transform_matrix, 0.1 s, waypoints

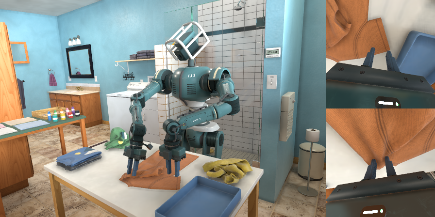R 618 13 868, 34 1 -94, -1 100 1, 25. L 564 226 907, 1 0 -100, 0 100 0, 32. Base. Camera 1278 776 1382, -76 -62 -20, -63 78 -5
right matrix: -0.940 -0.008 0.342 0.618 -0.006 1.000 0.009 0.013 -0.342 0.007 -0.940 0.868; gripper: 0.025
left matrix: -1.000 0.000 0.008 0.564 0.000 1.000 0.005 0.226 -0.008 0.005 -1.000 0.907; gripper: 0.032
base: 0.000 0.000 0.000

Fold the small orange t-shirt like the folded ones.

right matrix: -0.942 -0.007 0.336 0.618 -0.004 1.000 0.009 0.013 -0.336 0.007 -0.942 0.868; gripper: 0.022
left matrix: -1.000 0.000 0.020 0.564 0.000 1.000 0.005 0.226 -0.020 0.005 -1.000 0.906
